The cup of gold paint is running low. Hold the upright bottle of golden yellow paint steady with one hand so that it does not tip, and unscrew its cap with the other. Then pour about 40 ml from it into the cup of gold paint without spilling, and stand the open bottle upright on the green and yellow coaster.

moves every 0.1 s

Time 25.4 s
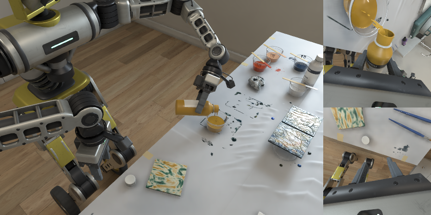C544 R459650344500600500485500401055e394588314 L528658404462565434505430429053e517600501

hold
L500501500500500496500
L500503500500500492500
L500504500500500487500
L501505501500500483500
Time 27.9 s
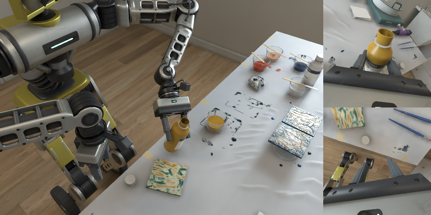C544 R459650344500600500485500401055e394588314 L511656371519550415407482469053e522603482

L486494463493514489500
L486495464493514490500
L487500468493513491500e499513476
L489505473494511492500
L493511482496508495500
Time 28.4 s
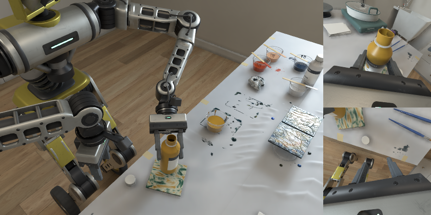C544 R459650344500600500485500401055e394588314 L504656353505537407400497494053e522610469

L496513490497504497500
L499512497
L500510500
L500506500
L500503500
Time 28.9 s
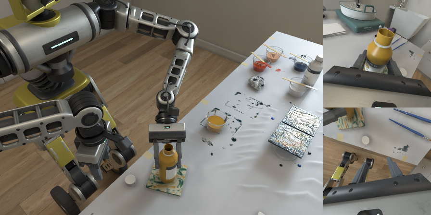C544 R459650344500600500485500401055e394588314 L503661351502534406400500498053e520618468

L500501500
hold
hold
hold
hold
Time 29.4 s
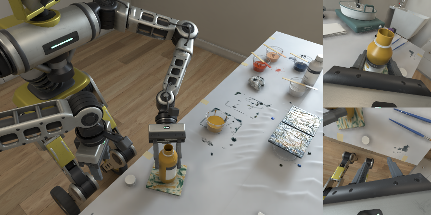C544 R459650344500600500485500401055e394588314 L503661351502534406400500498053e520618468

hold
hold
hold
hold
hold
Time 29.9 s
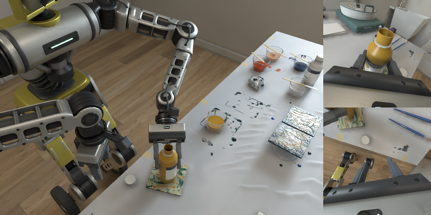C544 R459650344500600500485500401055e394588314 L503661351502534406400500498053e520618468

hold
hold
hold
hold
hold
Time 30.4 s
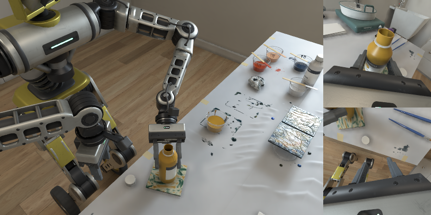C544 R459650344500600500485500401055e394588314 L503661351502534406400500497053e520618468

hold
hold
hold
hold
hold
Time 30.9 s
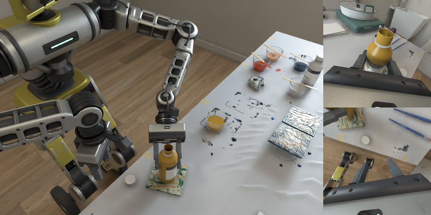C544 R459650344500600500485500401055e394588314 L503661351502534406400500497053e520618468

hold
hold
hold
hold
hold
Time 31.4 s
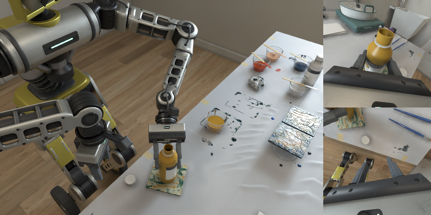C544 R459650344500600500485500401055e394588314 L503661351502534406400500497053e520618468

hold
hold
hold
hold
hold
